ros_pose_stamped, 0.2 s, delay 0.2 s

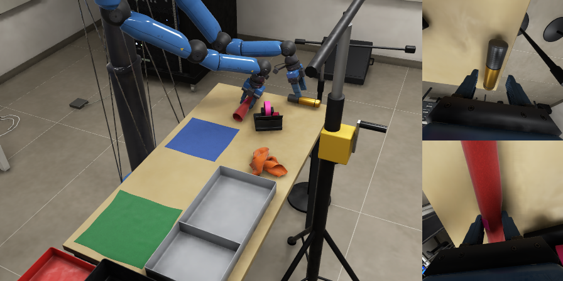R 463 152 32, -36 -1 -93, 93 0 -36, 40. L 683 295 69, 34 0 -94, 1 100 1, 62. Base. Camera 1190 -1476 1165, -40 69 -60, 89 46 -6
right_pose: {position: {x: 0.4634, y: 0.1519, z: 0.0316}, orientation: {x: -0.694, y: -0.697, z: 0.130, w: 0.126}}
right_gripper: {position: 0.0399}
left_pose: {position: {x: 0.6833, y: 0.2946, z: 0.0688}, orientation: {x: 0.006, y: 0.985, z: 0.003, w: 0.172}}
left_gripper: {position: 0.0619}
base: {forward: 0.0000, left: 0.0000, turn_left: 0.000}

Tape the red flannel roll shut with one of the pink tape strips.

right_pose: {position: {x: 0.4268, y: 0.1512, z: 0.0321}, orientation: {x: -0.684, y: -0.687, z: 0.175, w: 0.172}}
right_gripper: {position: 0.0340}
left_pose: {position: {x: 0.6832, y: 0.2946, z: 0.0688}, orientation: {x: 0.006, y: 0.985, z: 0.003, w: 0.172}}
